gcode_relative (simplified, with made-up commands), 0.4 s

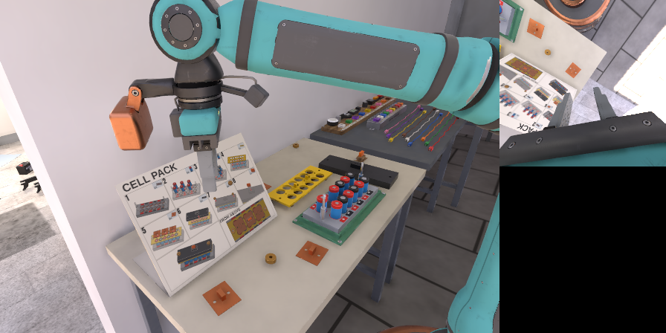R 473 342 372, -1 0 -100, -70 71 0, 40. Base. Camera 134 597 605, 62 -63 -46, -73 -68 -5

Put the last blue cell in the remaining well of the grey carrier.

G91 G1 X-0.1 Y-0.6 Z0.2
M100 (base) -8.5 17.5 -1.8
